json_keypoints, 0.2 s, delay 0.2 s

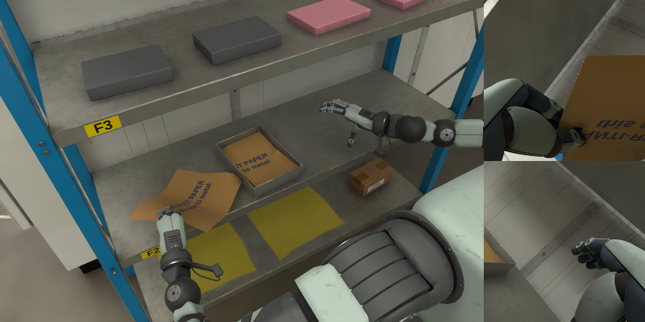R 564 -138 663, 58 33 -74, 68 30 67, 81, tips 12 -24 95, 18 102 96, 3 103 97, -10 104 94. L 510 362 653, 89 -10 -44, -41 18 -89, 0, tips 13 -31 105, 18 -42 105, 3 -39 106, -10 -38 102. Camera -69 429 1336, 66 -29 -69, -45 -89 -6
{"right": {"points": [494.3, -177.6, 752.8, 529.3, -152.8, 629.9, 598.2, -122.7, 696.9], "thumb": [11.7, -23.7, 95.3], "index": [18.2, 102.3, 96.2], "middle": [3.1, 103.1, 97.3], "ring": [-10.3, 103.6, 93.8]}, "left": {"points": [402.6, 373.9, 705.1, 505.7, 363.6, 643.9, 514.0, 360.0, 661.7], "thumb": [12.6, -31.3, 105.5], "index": [17.7, -41.8, 105.4], "middle": [2.9, -38.8, 106.2], "ring": [-10.3, -38.0, 102.4]}}

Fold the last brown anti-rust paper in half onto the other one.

{"right": {"points": [494.2, -177.7, 752.8, 529.3, -152.7, 630.0, 598.1, -122.7, 696.9], "thumb": [12.9, -24.3, 95.7], "index": [18.2, 102.3, 96.1], "middle": [3.2, 103.1, 97.2], "ring": [-10.2, 103.8, 93.6]}, "left": {"points": [430.1, 344.2, 801.6, 526.1, 328.4, 730.5, 535.2, 322.1, 747.1], "thumb": [13.0, -38.0, 103.6], "index": [17.6, -38.5, 104.5], "middle": [3.3, -37.4, 105.3], "ring": [-10.3, -38.7, 102.3]}}
